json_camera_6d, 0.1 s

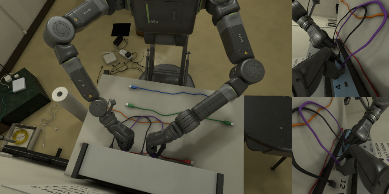R -90 223 794, -5 90 43, 97 14 -18, 3, tips 16 33 124, 16 58 125, 7 45 63, -10 43 56, -22 42 51. L 32 244 772, -12 92 37, 97 19 -17, 4, tips 16 -32 123, 17 -57 125, 7 -45 63, -10 -43 56, -22 -41 51. Camera 1653, -9 -43 -90
{"right": {"position": [-0.090, 0.223, 0.794], "rotation": [0.227, -0.404, 0.886, 0.973, 0.141, -0.185], "gripper": 0.003, "thumb": [0.016, 0.033, 0.124], "index": [0.016, 0.058, 0.125], "middle": [0.007, 0.045, 0.063], "ring": [-0.010, 0.043, 0.056], "little": [-0.022, 0.042, 0.051]}, "left": {"position": [0.032, 0.244, 0.772], "rotation": [0.232, -0.335, 0.913, 0.965, 0.194, -0.174], "gripper": 0.004, "thumb": [0.016, -0.032, 0.123], "index": [0.017, -0.057, 0.125], "middle": [0.007, -0.045, 0.063], "ring": [-0.010, -0.043, 0.056], "little": [-0.022, -0.041, 0.051]}}

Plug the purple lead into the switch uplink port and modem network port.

{"right": {"position": [-0.091, 0.224, 0.793], "rotation": [0.228, -0.403, 0.886, 0.972, 0.143, -0.185], "gripper": 0.000, "thumb": [0.016, 0.046, 0.120], "index": [0.018, 0.047, 0.121], "middle": [0.006, 0.045, 0.063], "ring": [-0.010, 0.043, 0.057], "little": [-0.022, 0.042, 0.052]}, "left": {"position": [0.032, 0.245, 0.772], "rotation": [0.232, -0.334, 0.914, 0.965, 0.194, -0.174], "gripper": 0.000, "thumb": [0.017, -0.044, 0.120], "index": [0.018, -0.045, 0.121], "middle": [0.006, -0.045, 0.063], "ring": [-0.011, -0.043, 0.056], "little": [-0.021, -0.040, 0.051]}}
